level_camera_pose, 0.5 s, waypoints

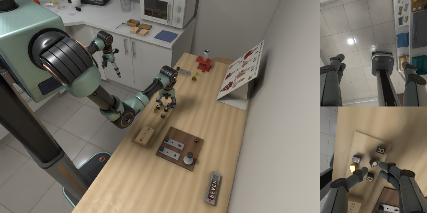R 58 825 716, 0 100 0, 100 0 -8, 24, tips 0 -21 145, 12 20 147, -12 21 146. L -303 800 996, 0 100 0, 76 0 -65, 126, tips 0 75 145, 12 -74 147, -12 -74 147. Base. Camera 1789, 2 76 65, 100 -3 0
R514706429500600500600500492024t500500500i500500500m500500500 L424700499500600500576500435126t500500500i500500500m500500500 B500500500

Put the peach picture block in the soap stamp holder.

R515712428500600500600500491024t500501500
